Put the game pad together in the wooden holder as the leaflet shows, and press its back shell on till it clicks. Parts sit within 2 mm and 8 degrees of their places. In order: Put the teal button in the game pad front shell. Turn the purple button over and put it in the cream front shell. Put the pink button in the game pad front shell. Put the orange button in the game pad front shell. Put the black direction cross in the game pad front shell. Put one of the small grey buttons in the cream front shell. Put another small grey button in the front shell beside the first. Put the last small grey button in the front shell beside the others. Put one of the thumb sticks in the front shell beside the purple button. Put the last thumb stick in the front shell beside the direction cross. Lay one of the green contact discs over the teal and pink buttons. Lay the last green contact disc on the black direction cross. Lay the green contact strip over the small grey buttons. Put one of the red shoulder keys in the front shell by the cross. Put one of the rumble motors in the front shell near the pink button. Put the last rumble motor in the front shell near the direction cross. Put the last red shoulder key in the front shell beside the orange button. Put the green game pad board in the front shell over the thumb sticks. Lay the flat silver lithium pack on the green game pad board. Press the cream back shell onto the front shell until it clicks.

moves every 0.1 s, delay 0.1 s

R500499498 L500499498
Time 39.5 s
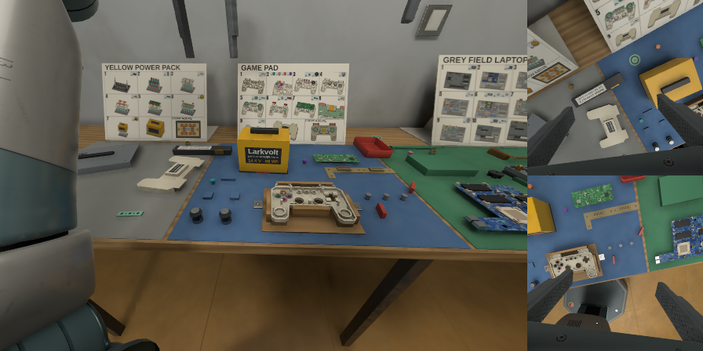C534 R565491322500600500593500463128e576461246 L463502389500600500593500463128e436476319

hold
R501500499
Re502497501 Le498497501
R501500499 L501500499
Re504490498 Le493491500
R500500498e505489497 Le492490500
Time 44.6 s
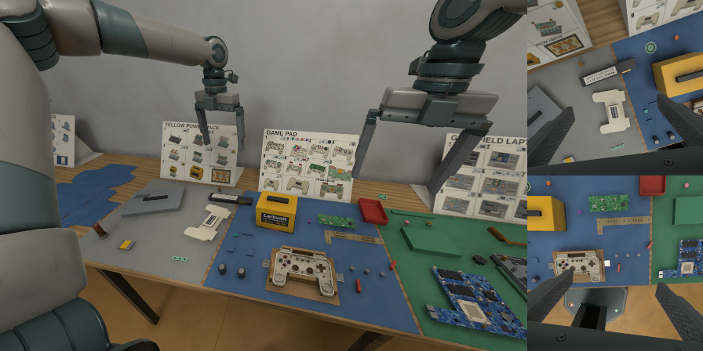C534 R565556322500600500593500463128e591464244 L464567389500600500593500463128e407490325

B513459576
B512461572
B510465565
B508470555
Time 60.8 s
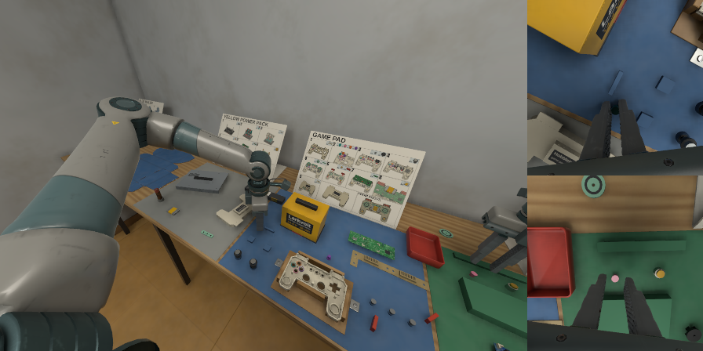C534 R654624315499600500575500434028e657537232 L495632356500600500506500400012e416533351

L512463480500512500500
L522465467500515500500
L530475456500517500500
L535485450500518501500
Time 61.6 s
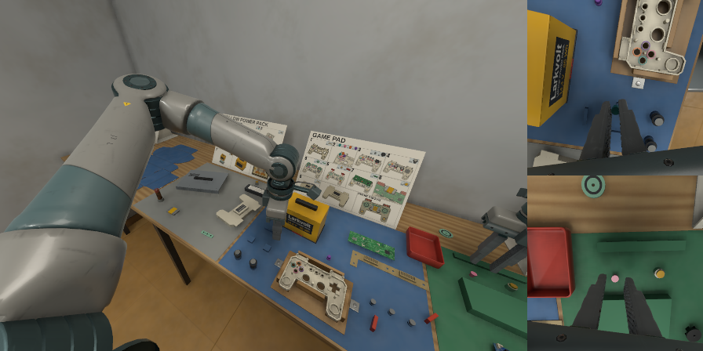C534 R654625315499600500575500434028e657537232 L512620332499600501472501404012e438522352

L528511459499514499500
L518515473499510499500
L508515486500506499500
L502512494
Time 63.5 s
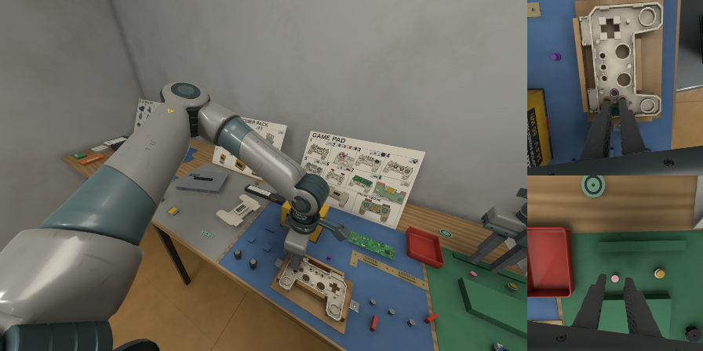C534 R654625316499600500575501434028e657537232 L522629318500600501456500410012e453527354

L499506499
hold
hold
hold
L499500499500500500504
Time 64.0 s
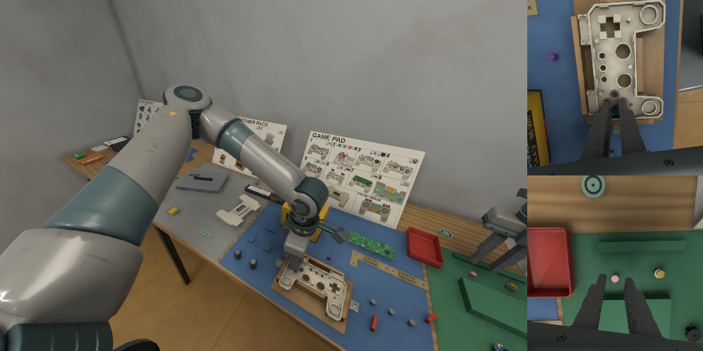C534 R654625315499600500575501434028e657537232 L522631318500600501456500410012e453528354

hold
L499499499
L499493500e499494498
L500486500500498500500
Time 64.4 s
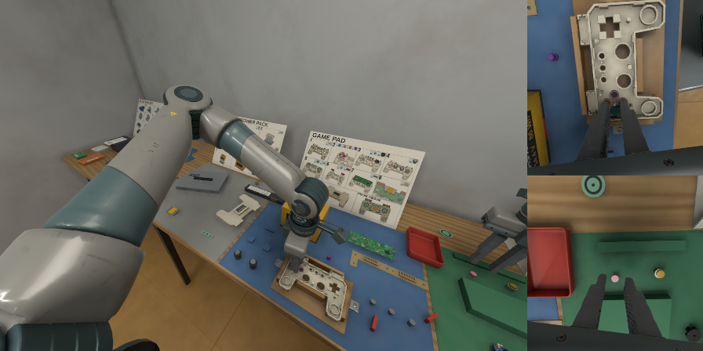C534 R654625315499600500575501434028e657537232 L522630318500600501456500410016e453528354

L508480503500489500500
L518478506500478500505
L531483509500467500500
L539490512500461500500e532493493
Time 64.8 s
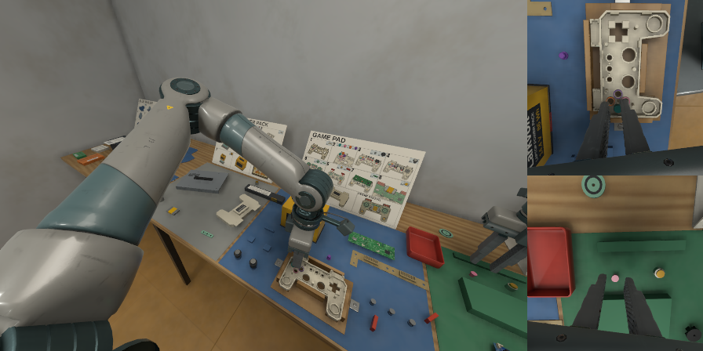C534 R654624316499600500575500434028e657537232 L527624320499600500475500403021e456523352

L545495514500457499500
L546498515500457499500
L543500514501459499500
L539501512501463499503
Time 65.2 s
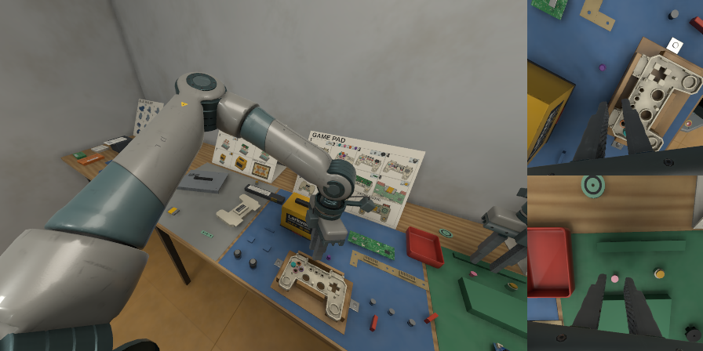C534 R654625315499600500575500434028e657537232 L540623324499600500519500402021e468522349

L529503509501471499500e527502493
L519504505500480499500
L509504503
hold
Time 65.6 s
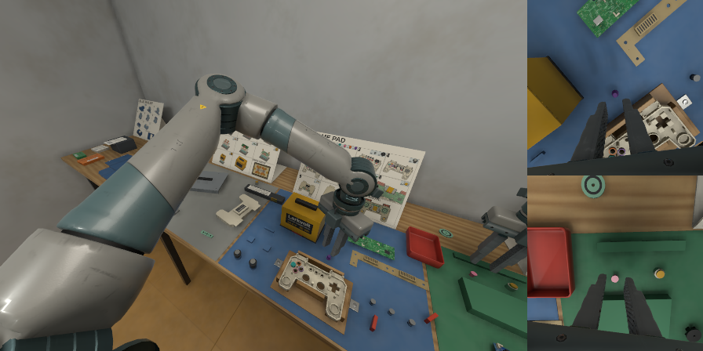C534 R654625315499600500575501434028e657536232 L550624327499600500549500413024e475523348

hold
hold
hold
L499500499499498503500
L499501500496497507500
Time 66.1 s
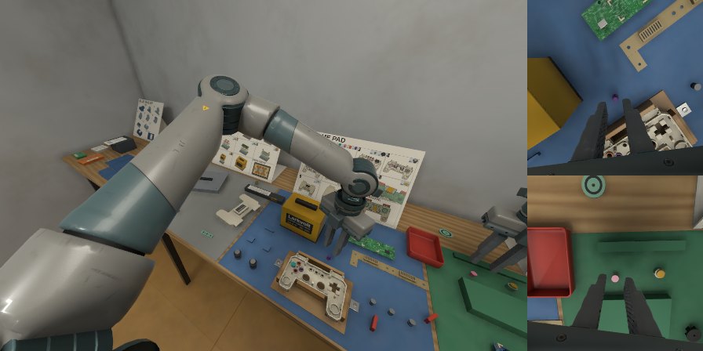C534 R654624315499600500575501434028e657536232 L551625328500600500551500414024e475523348

L499506500491494514500
L499511500486492520500
L499517499483491524500
L499519498483491524500
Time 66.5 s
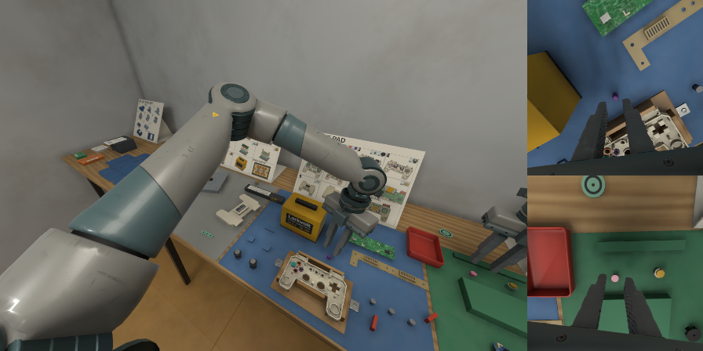C534 R654624316499600500575500434028e657536232 L551627328483598488557500418024e485532347

L499520498488494517500
L499519498494496509489e520527495
L498514499e510513497
L498508499500500500495
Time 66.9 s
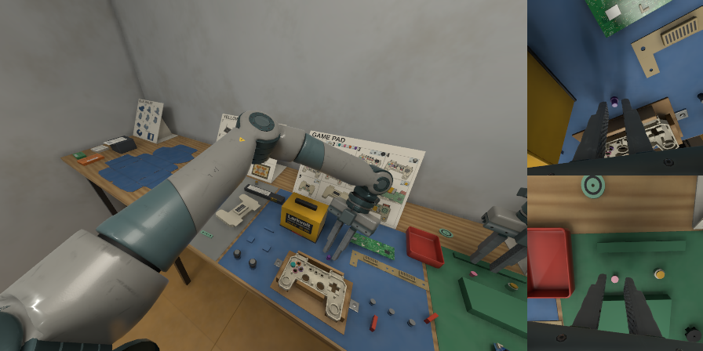C534 R654625315499600500575500434028e657536232 L551634328466590473563501422013e493542345

L499503499
L500501499
L500497499501500499500
L501493499502499497500
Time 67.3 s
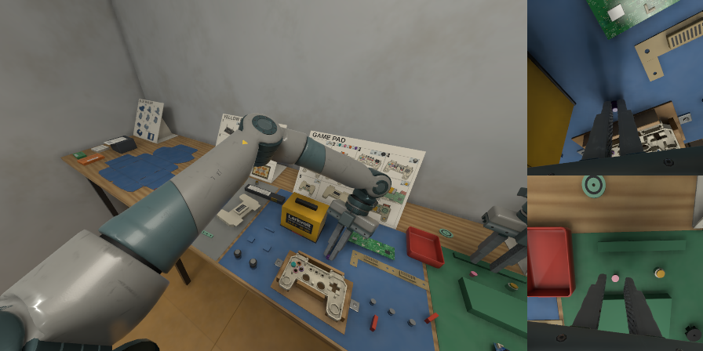C534 R654624315499600500575501434028e657536232 L551635328466590474563501422009e494542345

L501489500506498493500
L501488502509496489500
L501488502512495485500
L502489503514494483500
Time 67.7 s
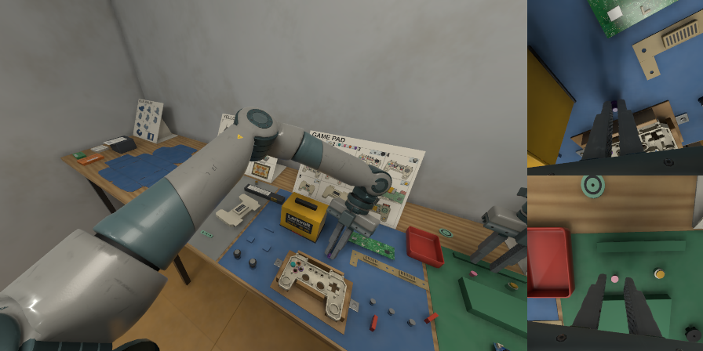C534 R654624315499600500575501434028e657536232 L551632328474594480565501424009e488535346

L504490503515493482500e475468502
L505492504516493483500
L505494504516493483500
L504495504517494483500
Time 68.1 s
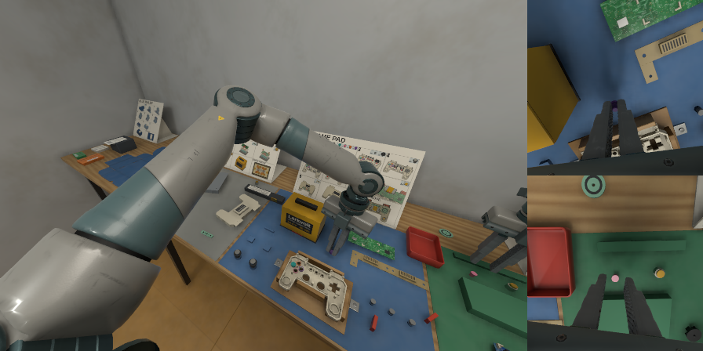C534 R654625315499600500575501434028e657537232 L553629330497600499571501430009e480524346

L504496504517494484500
L504497504517494484500
L505498504517494485500
L504500504518494485500
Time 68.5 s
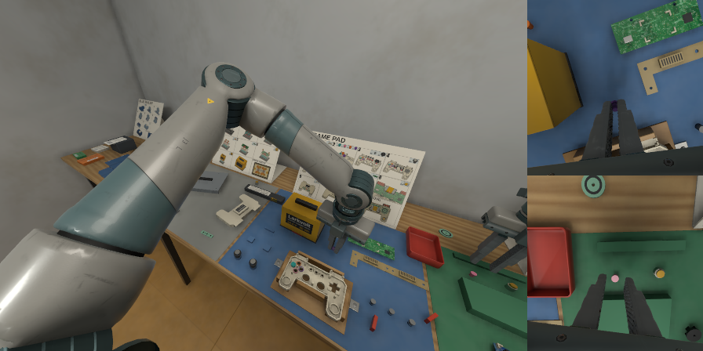C534 R654625315499600500575501434028e657537232 L555629331513598517576501435009e479515343

L504501504518493485500
L504503504518493485500
L504504504519493485500
L504505503519494486500e526522498
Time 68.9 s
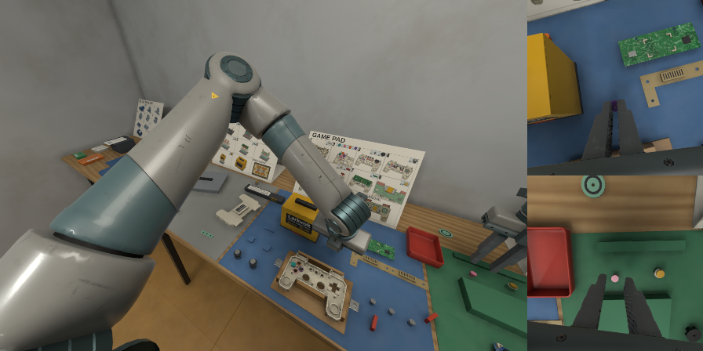C534 R654625316499600500575501434028e657537233 L556630333527589538581501441009e483516342

L504506502519494487500e532527496
L503506502517495488500e531528495
L502508501513496491500e523529499
L501509500508497494500e513530504
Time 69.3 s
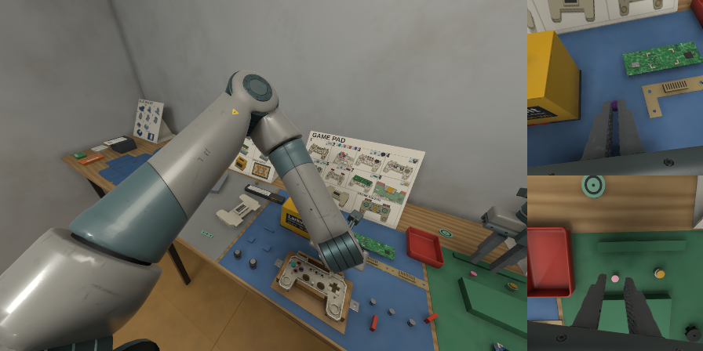C534 R654625316499600500575501434028e657537233 L558632334535574557585501447009e493525341

L500508500e504527507
L499506500e498521508
L498503500501500500500e496513506
hold
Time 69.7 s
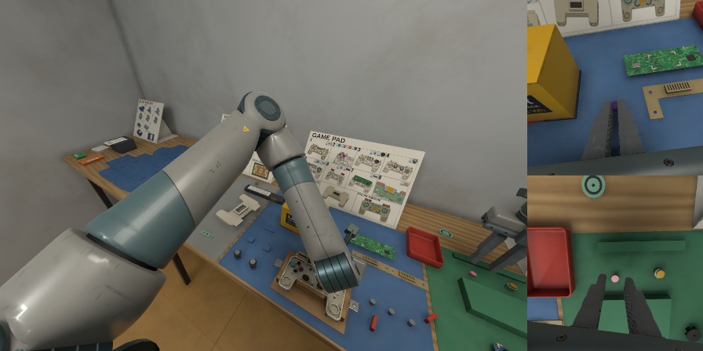C534 R654625316499600500575500434028e657537233 L558635334537570561586500448009e493532343

hold
hold
hold
L499499500500500500516
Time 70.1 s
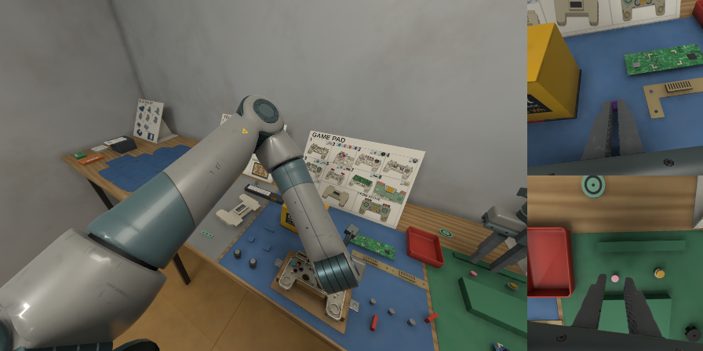C534 R654624316499600500575501434028e657536232 L558635334537570562586501448009e493532343

hold
hold
hold
L499496499
L499491499
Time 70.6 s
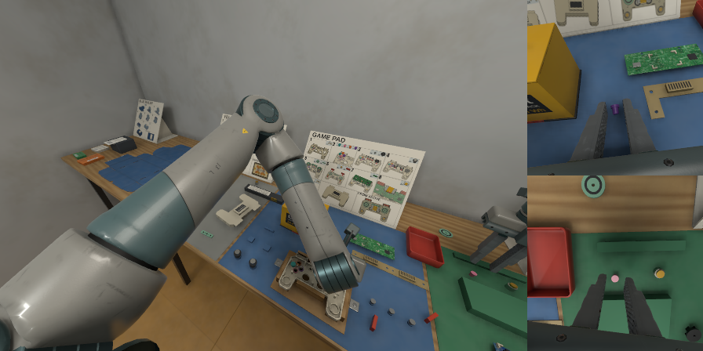C534 R654624316499600500575501434028e657536232 L558634334537570561586501448025e493532343

L498487499497500502500
L497484498491500505500
L496484497483500510500e474468502
L496485495475500515500
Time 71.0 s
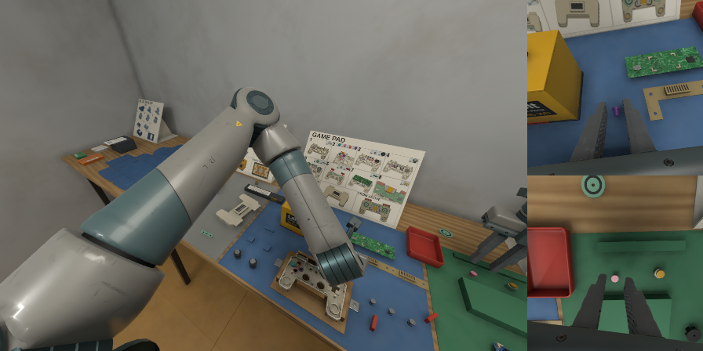C534 R654624316499600500575501434028e657536233 L557630334533576556586501448025e488526344

L497486495470500518500
L499487496467499519500
L501487497468500518500
L501489498470500516500
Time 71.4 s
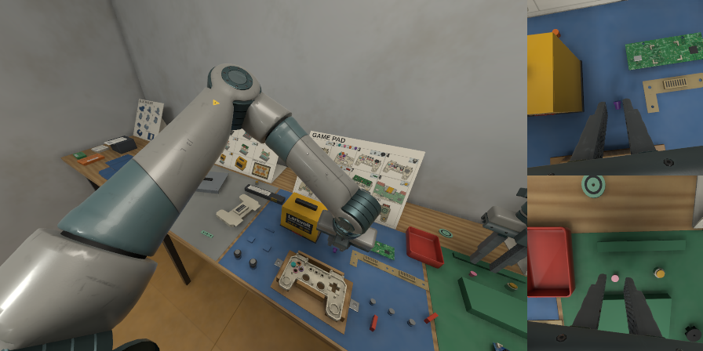C534 R654625316499600500575501434028e657537233 L557626333513596525586502449025e480519344

L500493499475500513500
L499496499482500510500
L499499498489500506500
R499498499
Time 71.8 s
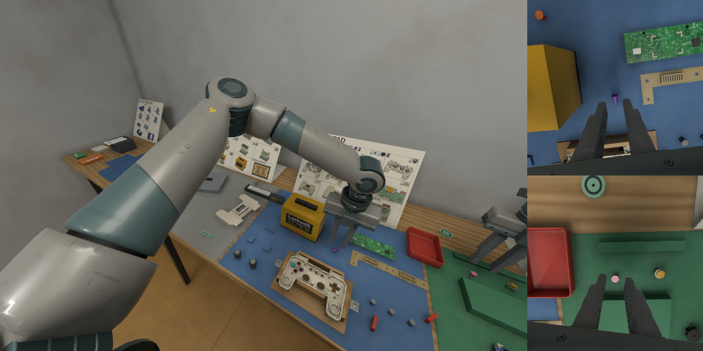C534 R654625315499600500575500434028e657536232 L557625333500600501586500448025e479525347

hold
L499499500
hold
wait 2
L499500500498500501500
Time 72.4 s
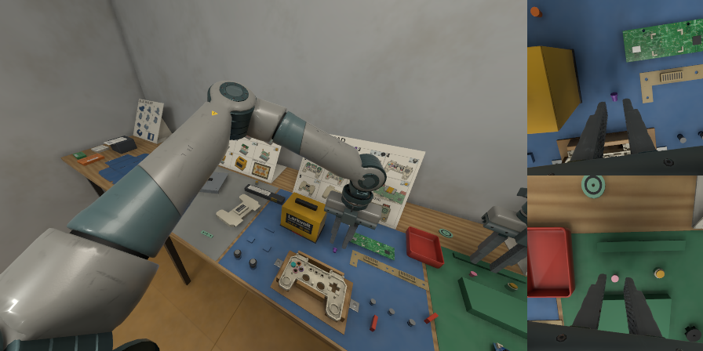C534 R654625315499600500575501434028e657536232 L557625333500600500586500449025e479526347

L499502500495500503503
L499507502488500507500
L500512503482499511500
L500518503479499512500
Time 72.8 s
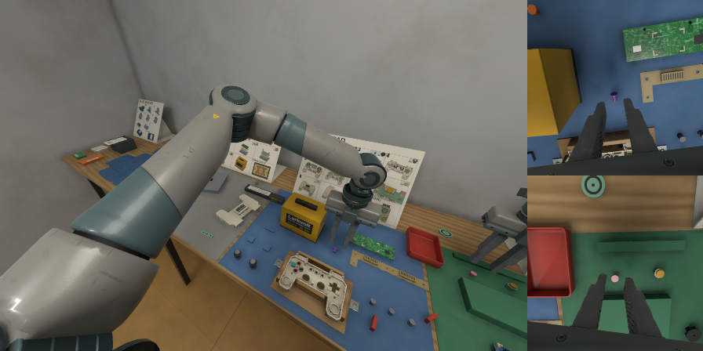C534 R654624316499600500575501434028e657537233 L558626334495600492586501448028e482532348

L501521502480499511500
L500521501487499508500
L499519500493499504489e515522497
L499512499e508511498
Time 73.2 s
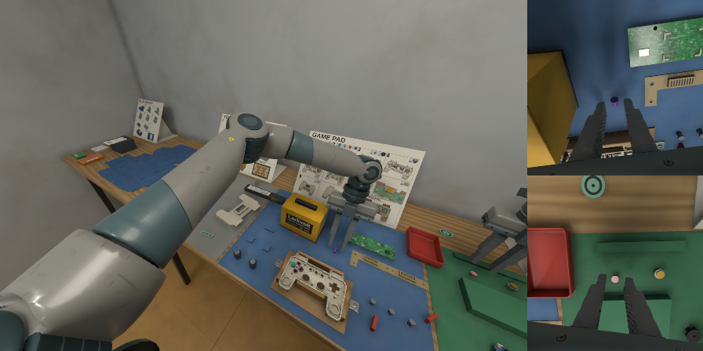C534 R654625315499600500575500434028e657536232 L558633334483594471586500450028e488545348

L498507499500500500487
hold
hold
L499497499501500499500
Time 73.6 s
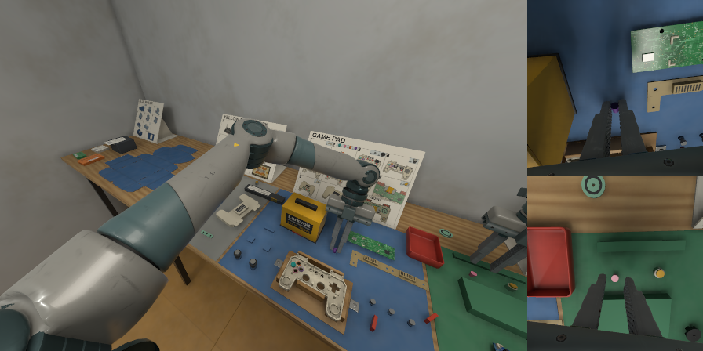C534 R654625315499600500575501434028e657537232 L558635335482594470586500450012e489546348

L499493499503500498500
L499490500508500496500
L499488500512500493500
L499488499516500490500
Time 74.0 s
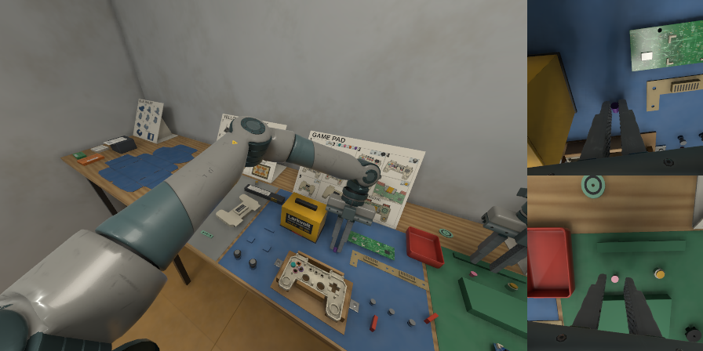C534 R654625315499600500575501434028e657536232 L558634335485596475586501450012e486541348

L499489499519500488500
L499490500520500488500e487463496
L499491500521500488500
L499492500520500488500
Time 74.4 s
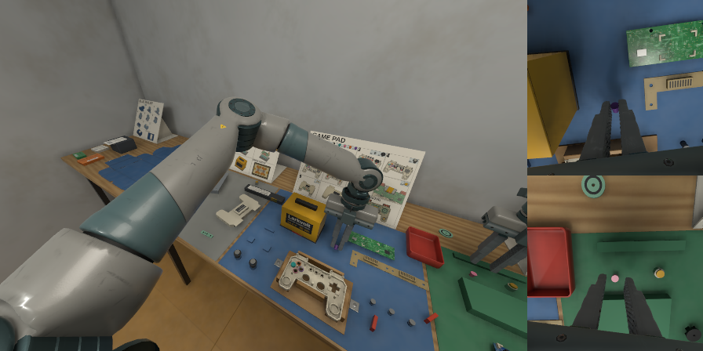C534 R654625315499600500575501434028e657536232 L558630335499600500587501450012e481529347

L499494500520500488500
L499495500520500488500
L499497500521500488500
L499498499521501488500
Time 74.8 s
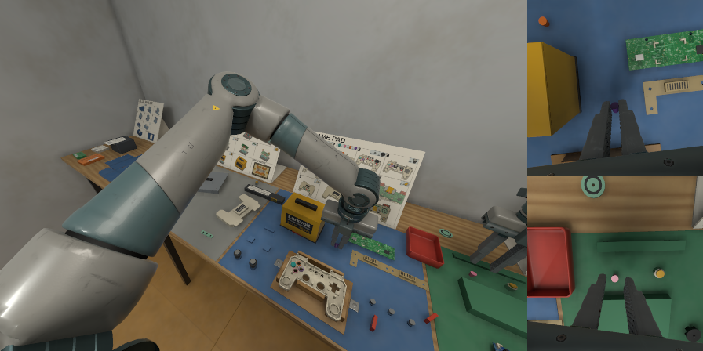C534 R654625316499600500575501434028e657537232 L558629335511597521587501450012e481519344

L499500499521501488500
L499501499521500488500
L499502500521500487500
L500504500520500487500e524516495
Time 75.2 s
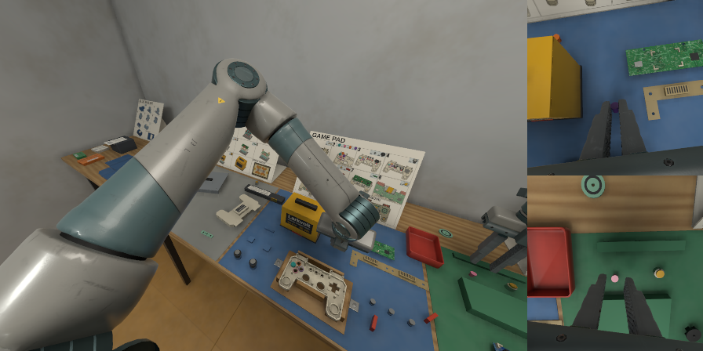C534 R654625316499600500575501434028e657537233 L558629335526585546587501450012e487518341

L500505500520500487500e527524496
L500506499520500488500e526535500
L500506499518500489500e521545504
L500508499514500492500e514545507
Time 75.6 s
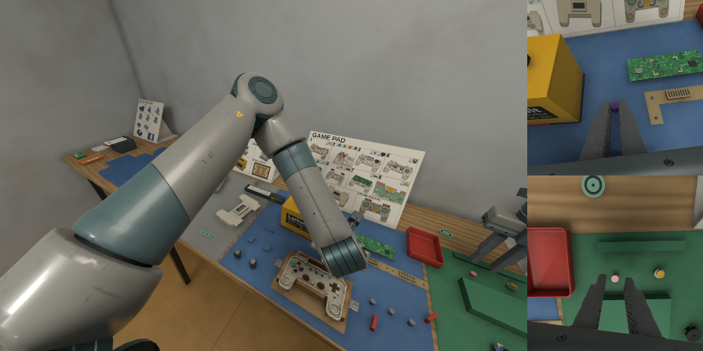C534 R654625316499600500575501434028e657537233 L558631335536570562586500450012e495528341

L499509500509500495500e506538508
L498508499e500529508
L498506500e496522507
Le496512505
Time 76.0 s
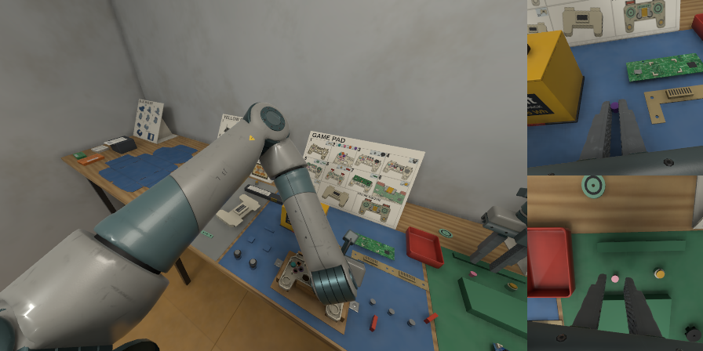C534 R654625316499600500575501434028e657537233 L558634335539562568586500450012e496539343

hold
hold
hold
L499500499500500500513
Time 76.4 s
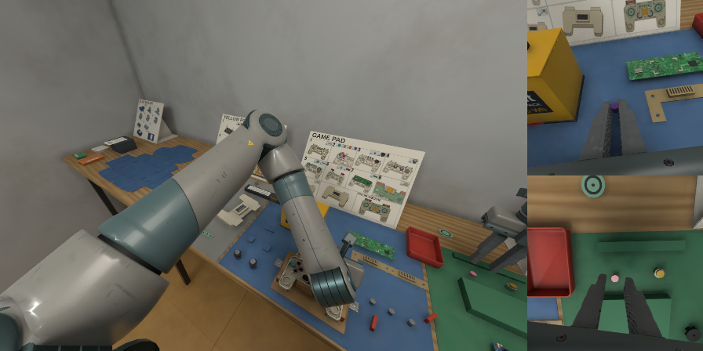C534 R654625316499600500575501434028e657537233 L558635335540561569586500450012e495540344

hold
hold
hold
L499498500
L499493500
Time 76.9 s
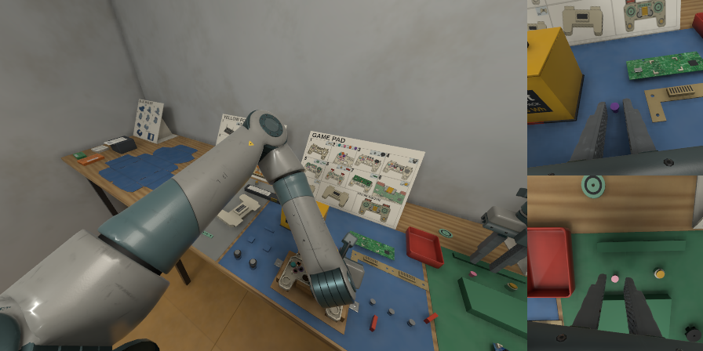C534 R654625316499600500575501434028e657537233 L558635335540561569586500450025e496540344

L499488499499501500500
L500485498496507503500
L500486496492514506500
L501488495487523510500e453459510
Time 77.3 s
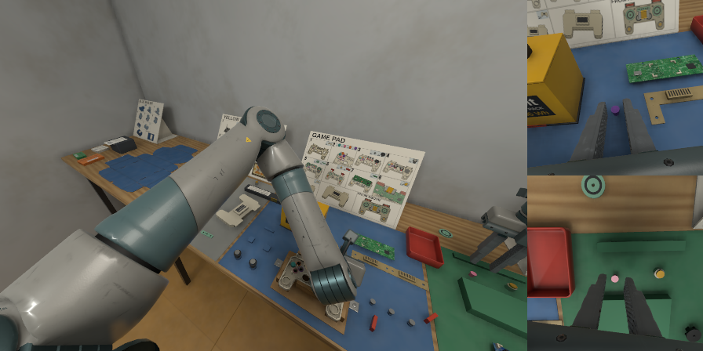C534 R654625316499600500575501434028e657537233 L559632335541563566584501446025e491535345

L500491493484529513504e446453508
L500492493484533516500e452447500
L499492493485534518500e467444489
L499492494487531517500e486443478
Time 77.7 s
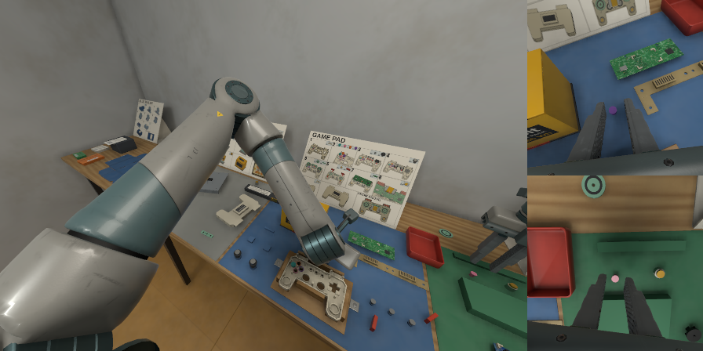C534 R654624316499600500575500434028e657536232 L559629333546579539563502422029e476518345

L499492495490526515500e505444469
L498493497492523514500e522446459
L498493499494520513500e527456461
L499493501496518511500e519476476
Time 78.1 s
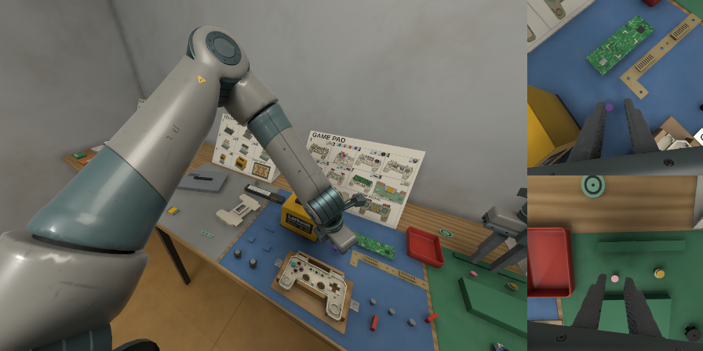C534 R654624316499600500575501434028e657536232 L558627332539591516535501406029e479500334

L500494502497516510500e502501500
L498497501498515510500e487522521
L496498501497519513500e480541535
L494497502498525517500e486549535
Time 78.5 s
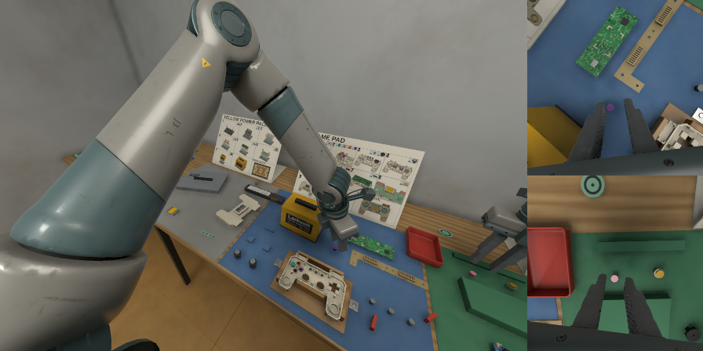C534 R654625316499600500575500434028e657537233 L559626333528596505514501401029e477503337

L494496504499529520500
L494496504500529520500
L495496504501525517500
L496498503502518512500
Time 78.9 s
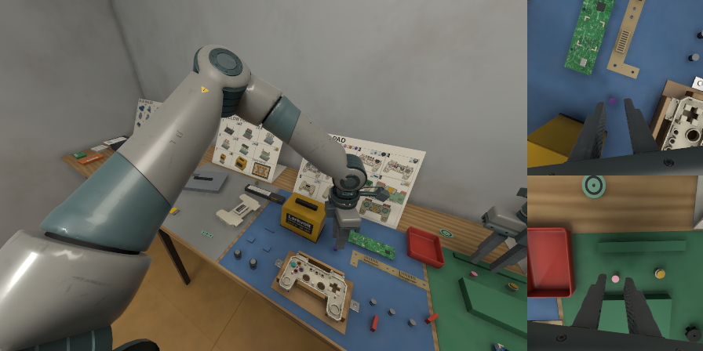C534 R654624315499600500575500434028e657536232 L557624334509600499485500401029e479514342

L497499503502511507500
hold
hold
hold
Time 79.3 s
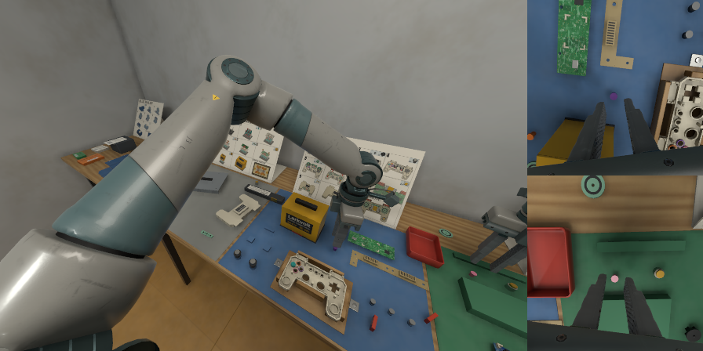C534 R654624316499600500575501434028e657536232 L557624335500600500472500404029e482515342

hold
L499503500
L498509500
L498517500
L498523500e509513502
